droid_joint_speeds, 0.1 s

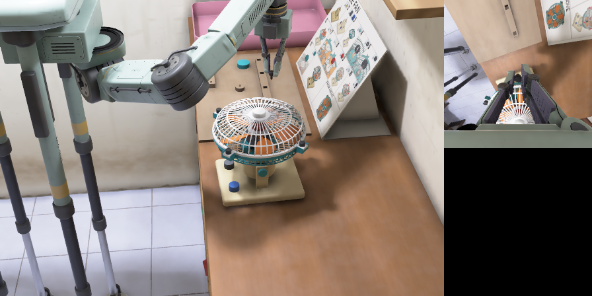R joints 54 109 -65 104 -64 107 -18, 652 20 238, 0 1 -100, 97 -24 -1, 12. Torso joints 609. Base. Camera 578 -1473 1084, -3 81 -59, 100 2 -3

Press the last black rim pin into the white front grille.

[0.16, -0.07, -0.16, -0.41, -0.15, 0.06, -0.87, 1.00, -0.012, 0.000, 0.000, 0.00]
